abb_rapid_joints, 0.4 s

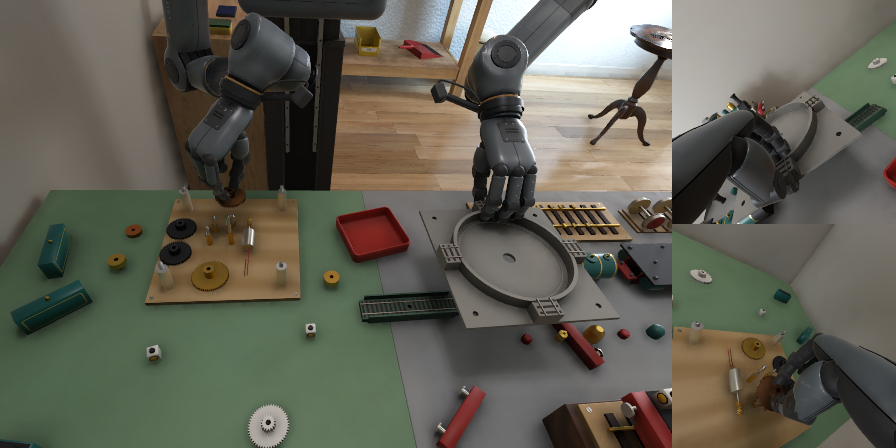R joints -8 10 -37 126 -35 -107 71, 410 -176 97, 0 -1 -100, 67 -74 0, 2, tips 16 32 124, 25 58 125, 6 44 65, -13 41 59. L joints 44 88 -82 131 -2 -47 99, 519 227 124, 25 -1 -97, -97 7 -25, 20, tips 16 -26 123, 25 -62 125, 6 -62 124, -14 -67 121. Torso joints 686. Base. Camera 903 -113 510, -68 18 -71, 17 98 9
T_ROB_R: MoveAbsJ [-7.6,9.7,-37.0,126.3,-35.4,-106.8,71.0], vmax, fine, tool0;
T_ROB_R: g_MoveTo 2.4;
T_ROB_R: Set_thumb [16.1,32.4,123.5];
T_ROB_R: Set_index [24.5,58.4,124.7];
T_ROB_R: Set_middle [5.6,44.2,65.5];
T_ROB_R: Set_ring [-13.3,40.8,58.6];
T_ROB_L: MoveAbsJ [43.7,87.9,-82.1,130.7,-2.2,-46.6,99.5], vmax, fine, tool0;
T_ROB_L: g_MoveTo 19.8;
T_ROB_L: Set_thumb [16.2,-25.6,123.2];
T_ROB_L: Set_index [24.9,-62.1,124.7];
T_ROB_L: Set_middle [5.6,-61.7,124.5];
T_ROB_L: Set_ring [-14.4,-67.2,121.4];
Set_torso [686.3];
Set_base [0.0,0.0,0.0];

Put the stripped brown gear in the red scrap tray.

T_ROB_R: MoveAbsJ [-2.9,9.8,-40.4,129.2,-31.3,-107.0,60.9], vmax, fine, tool0;
T_ROB_R: g_MoveTo 0.0;
T_ROB_R: Set_thumb [17.8,37.8,122.2];
T_ROB_R: Set_index [23.5,52.7,122.8];
T_ROB_R: Set_middle [5.6,44.3,66.5];
T_ROB_R: Set_ring [-13.4,41.7,59.9];
T_ROB_L: MoveAbsJ [43.5,88.0,-82.0,130.8,-3.0,-46.7,100.0], vmax, fine, tool0;
T_ROB_L: g_MoveTo 4.8;
T_ROB_L: Set_thumb [21.1,-63.7,107.2];
T_ROB_L: Set_index [22.9,-38.9,114.5];
T_ROB_L: Set_middle [5.6,-47.8,117.6];
T_ROB_L: Set_ring [-13.4,-60.3,119.4];
